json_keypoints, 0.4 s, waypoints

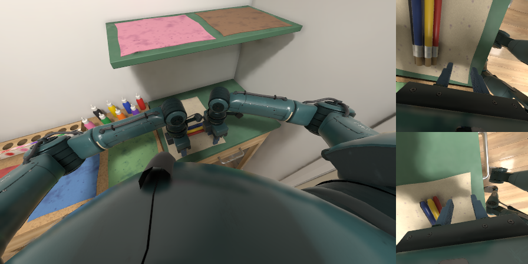R 394 -149 832, 1 0 -100, -98 -18 -1, 42. L 369 -10 833, 0 0 -100, -98 -17 0, 43. Base. Head -13 54. Camera 100 -16 1309, 57 -13 -81, -22 -97 0
{"right": {"points": [393.1, -149.2, 951.8, 424.6, -143.3, 832.1, 364.0, -154.2, 831.5]}, "left": {"points": [369.6, -9.8, 953.0, 338.3, -15.7, 833.2, 399.9, -4.9, 832.9]}, "base": [0.0, 0.0, 0.000], "head": [-0.226, 0.945]}

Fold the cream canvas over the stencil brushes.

{"right": {"points": [397.0, -147.4, 934.0, 427.3, -142.2, 814.0, 366.7, -153.2, 814.0]}, "left": {"points": [374.5, -8.4, 936.2, 343.3, -14.3, 816.3, 404.9, -3.5, 816.0]}}
